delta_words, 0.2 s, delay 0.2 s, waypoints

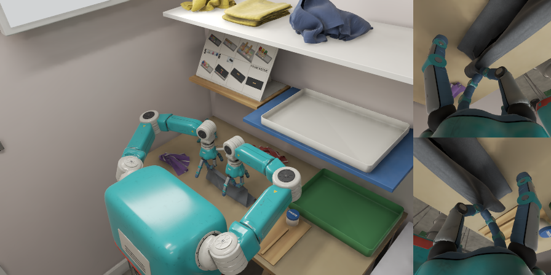R 40 1051 1067, 0 100 -1, 68 0 -73, 0, tips 0 -6 121, 76 0 122, 0 5 120, -75 0 122. L -72 1049 1190, 0 100 0, 68 0 -73, 0, tips 0 3 121, 75 0 122, 0 -8 120, -84 0 118. Base. Camera 1153, -5 59 80, 100 8 0

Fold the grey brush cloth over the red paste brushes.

R right 19 down 8 away 17 tipaway 0 open 1t500512493i500500500m500484489r500500500 L right 18 down 8 away 16t500488492i501500499m500517489r499500500 B500500500
